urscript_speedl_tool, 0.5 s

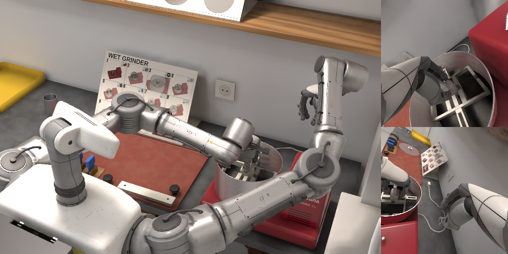R 385 878 1251, 0 100 0, -51 0 86, 20, tips 16 33 134, 26 69 135, 7 69 135, -11 43 72. L 200 1032 1201, -2 100 1, -40 1 -92, 22, tips 15 -29 134, 26 -67 136, 8 -67 136, -11 -47 60. Base. Camera 1197, 0 59 81, 100 -1 0

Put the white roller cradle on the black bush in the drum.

speedl(in_tool([0.000, 0.000, 0.000, 0.00, 0.00, 0.00]), a=5) # right
rq_move(207) # right
set_thumb([0.000, 0.000, 0.000]) # right
set_index([0.000, 0.000, 0.000]) # right
set_middle([0.000, 0.000, 0.000]) # right
set_ring([0.000, 0.000, 0.000]) # right
speedl(in_tool([-0.001, -0.001, 0.000, 0.00, 0.00, 0.00]), a=5) # left
rq_move(186) # left
set_thumb([0.002, 0.067, 0.020]) # left
set_index([0.005, -0.039, 0.011]) # left
set_middle([0.005, -0.038, 0.013]) # left
set_ring([0.000, 0.000, 0.000]) # left
set_base([0.000, 0.000, 0.000])
